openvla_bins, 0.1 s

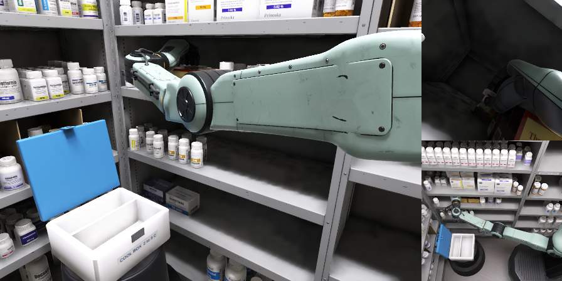R -86 -254 949, 39 23 89, 26 -95 13, 18, tips 20 39 148, 27 75 149, 5 76 150, -16 74 145. Camera 936, 1 -94 -34

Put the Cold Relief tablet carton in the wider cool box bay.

126 127 129 128 125 127 6 128 128 128 128 128 128 128 128 128 128 128 128
